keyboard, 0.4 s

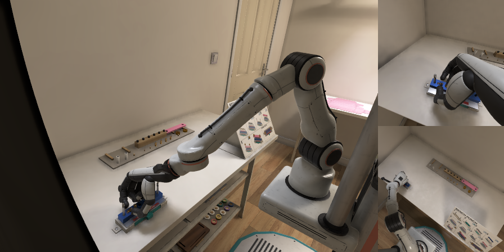R -156 564 552, -31 88 -35, -76 0 65, 9, tips 24 44 154, 25 88 157, 9 61 105, -14 57 94, -30 55 84. Base. Camera 1406, 3 41 91, 100 -7 0

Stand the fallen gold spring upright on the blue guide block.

> f2 x4 thumb 0 4 0 index 0 -5 0
